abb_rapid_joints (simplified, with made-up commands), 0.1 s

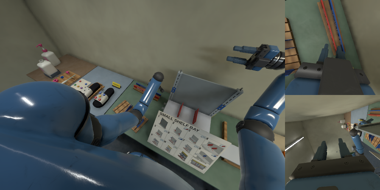R joints 14 63 66 94 -101 -143, 681 -136 594, 3 100 -7, 4 -7 -100, 40. L joints -4 31 84 -19 -98 57, 663 248 177, 29 30 -91, 84 -54 8, 28. Torso joints 708. Base. Camera 97 36 828, 54 29 -79, 48 -88 0
T_ROB_R: MoveAbsJ [13.5,62.8,66.0,94.3,-101.4,-143.4], v10, fine, tool0;
T_ROB_R: g_MoveTo 39.6;
T_ROB_L: MoveAbsJ [-3.9,30.7,84.4,-19.0,-98.3,56.7], v10, fine, tool0;
T_ROB_L: g_MoveTo 28.4;
Set_torso [708.4];
Set_base [0.0,0.0,0.0];

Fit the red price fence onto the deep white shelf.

T_ROB_R: MoveAbsJ [13.5,63.3,65.9,94.3,-101.4,-143.0], v200, fine, tool0;
T_ROB_L: MoveAbsJ [-3.8,30.9,84.9,-19.0,-99.0,56.5], v200, fine, tool0;
Set_torso [682.9];
Set_base [0.0,-0.1,0.0];
